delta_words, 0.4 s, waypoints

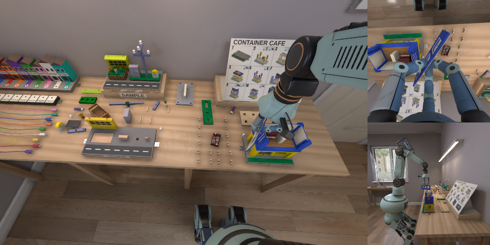R 246 433 258, 1 100 0, -82 1 58, 1, tips 0 -11 147, 6 4 146, -6 4 146. Base. Camera 1448, 0 84 54, 100 0 0

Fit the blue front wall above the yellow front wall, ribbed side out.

R right 73 up 17 cw 32 tipright 1 close 1t500511494i492492494m507490494 B500499500
